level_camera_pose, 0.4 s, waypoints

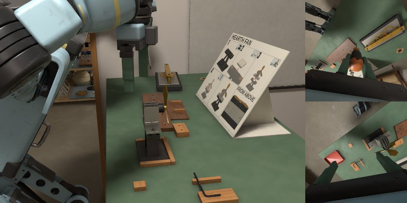R -38 185 656, -1 100 1, 21 0 98, 110. L -33 163 1375, 11 97 -24, 78 7 62, 31. Base. Camera 440, -1 34 94, 100 2 0
R490546414499600501521500598110 L492541594511597476578507562031 B500500500

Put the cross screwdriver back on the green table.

R490546414499600500521500598110 L469549598516587454593502536025
